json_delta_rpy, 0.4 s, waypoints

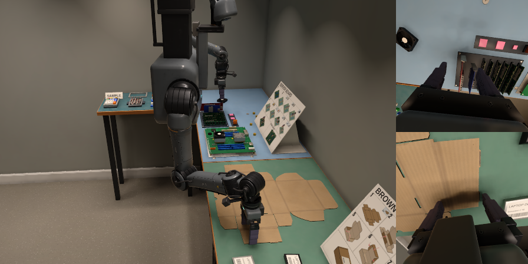R 313 -448 23, 0 0 -100, 24 -97 0, 94. L 164 705 129, 4 6 -100, 11 -99 -6, 70. Base. Camera 234 -1394 897, -10 89 -45, 99 10 -1

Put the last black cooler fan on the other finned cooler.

{"right": {"position": {"x": 0.1, "y": 0.1, "z": -0.2}}, "left": {"position": {"x": -2.9, "y": 97.6, "z": -23.6}, "rotation": {"roll": 1.7, "pitch": -5.6, "yaw": 27.3}, "grip": 0.79}, "base": {"forward": -0.2, "left": -0.3, "turn_left": 0.0}}
